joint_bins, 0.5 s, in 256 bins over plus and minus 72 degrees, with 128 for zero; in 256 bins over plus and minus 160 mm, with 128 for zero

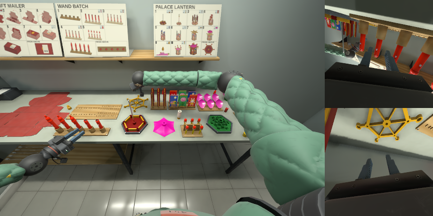R joints 85 24 -92 96 45 -66 55, 909 76 152, 66 17 -73, -40 90 -16, 40. L joints 64 92 -104 128 -91 -27 158, 592 416 80, 85 -52 -11, 53 85 0, 36. Torso joints 624. Base. Camera 144 -7 610, 74 -11 -67, -15 -99 1

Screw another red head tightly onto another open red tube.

120 116 142 81 162 119 141 93 128 128 128 128 128 128 128 83 127 128 128 128
